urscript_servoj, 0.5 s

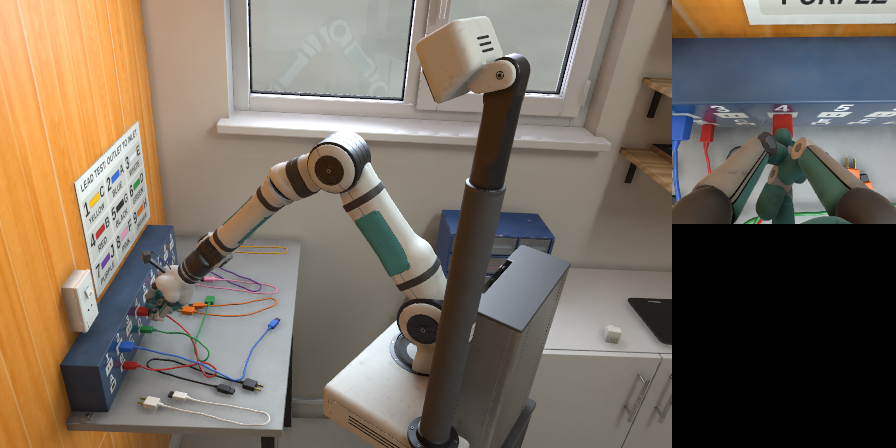R joints -14 32 108 93 16 34, 691 231 100, 55 42 -72, -11 -82 -57, 15, tips 0 24 107, -22 9 81, -4 13 136, 4 -8 128, -13 8 137. Torso joints 672. Base. Camera -285 824 944, 51 -71 -48, -80 -60 5
servoj([-0.2510, 0.5525, 1.8774, 1.6229, 0.2743, 0.5987])
rq_move(232)
set_thumb([0.000, 0.024, 0.107])
set_index([-0.022, 0.009, 0.081])
set_middle([-0.004, 0.013, 0.136])
set_ring([0.004, -0.008, 0.128])
set_little([-0.013, 0.008, 0.137])
set_torso([0.672])
set_base([0.000, 0.000, 0.0000])

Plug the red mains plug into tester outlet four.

servoj([-0.2512, 0.5592, 1.8759, 1.7049, 0.2835, 0.5152])
rq_move(231)
set_thumb([0.000, 0.028, 0.100])
set_index([-0.020, 0.007, 0.094])
set_middle([-0.004, 0.001, 0.131])
set_ring([0.009, -0.012, 0.122])
set_little([0.000, 0.006, 0.131])
set_base([0.001, 0.000, 0.0012])
